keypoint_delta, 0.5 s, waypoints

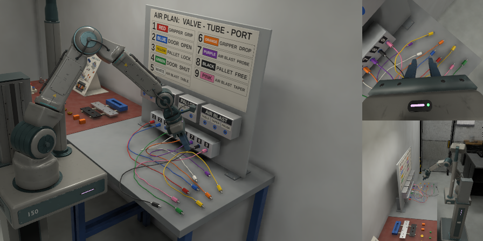R 78 659 1268, 47 88 -1, -1 0 -100, 31. Base. Camera 1686, 3 40 92, 100 -8 0

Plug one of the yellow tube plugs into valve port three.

R611547501511497428457497445 B500500500
